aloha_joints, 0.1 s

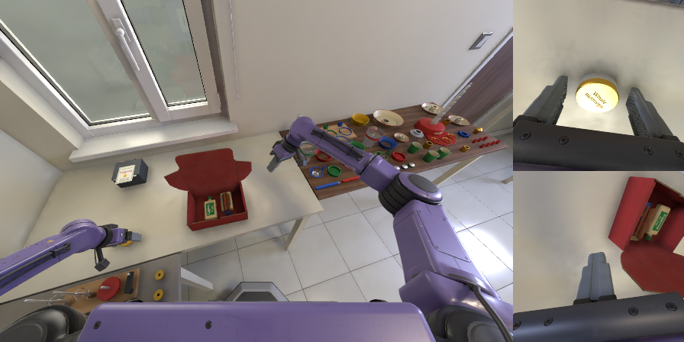R joints 76 29 100 72 -52 -89 25, 580 -61 169, -9 46 -88, -62 67 41, 0. L joints 74 104 66 112 -99 -47 43, 333 518 17, 22 5 -97, -22 97 0, 79. Torso joints 813. Base. Head 0 52. Camera 126 0 723, 62 0 -78, 0 -100 0
[1.293, 1.814, 1.156, 1.960, -1.725, -0.829, 0.750, 0.85, 1.324, 0.499, 1.740, 1.251, -0.907, -1.557, 0.438, 0.00, 0.813, 0.000, 0.000, 0.000, -0.001, 0.900]

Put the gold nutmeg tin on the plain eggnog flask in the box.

[1.293, 1.813, 1.156, 1.960, -1.724, -0.829, 0.749, 0.42, 1.324, 0.499, 1.740, 1.251, -0.907, -1.557, 0.438, 0.00, 0.813, 0.000, 0.000, 0.000, 0.000, 0.900]
